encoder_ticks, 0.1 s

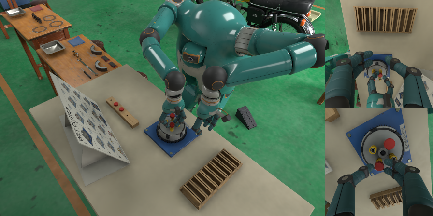R joints 107 -2 -70 51 86 -91 -86, 442 197 108, 0 -1 -100, -94 34 0, 23, tips 0 -21 146, 12 19 147, -12 19 146. L joints 137 89 -123 110 -68 76 36, 427 347 205, -1 1 -100, 100 -1 -1, 27, tips 0 23 145, 12 -22 146, -12 -22 146. Torso joints 461. Base. Camera 882 630 848, -46 -52 -72, -76 65 1
3267,2026,1248,2632,3022,1015,1071,23,0,-21,146,12,19,147,-12,19,146,3605,3064,646,3295,1276,2917,2456,27,0,23,145,12,-22,146,-12,-22,146,461,0,0,2048

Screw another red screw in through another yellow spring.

3267,2021,1254,2623,3019,1010,726,23,0,-21,146,12,19,147,-12,19,146,3606,3064,647,3296,1276,2917,2456,28,0,24,145,12,-22,146,-12,-21,146,461,0,0,2048
